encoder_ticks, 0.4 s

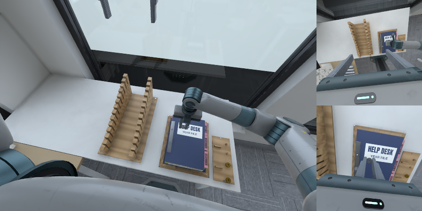R joints 53 24 -79 108 56 -95 -100, 491 -55 130, 0 0 -100, 0 -100 0, 21. L joints 132 35 -104 98 125 -97 61, 539 183 656, 0 0 -100, 0 -100 0, 128. Torso joints 872. Base. Head 12 54. Camera 128 15 818, 57 12 -82, 20 -98 0
2653,2316,1145,3272,2689,969,905,21,3549,2448,869,3169,3469,948,2746,128,872,0,0,2048,2180,2668

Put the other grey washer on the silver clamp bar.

2662,2234,1136,3225,2682,955,935,0,3550,2448,870,3169,3469,948,2746,128,872,0,0,2048,2180,2668
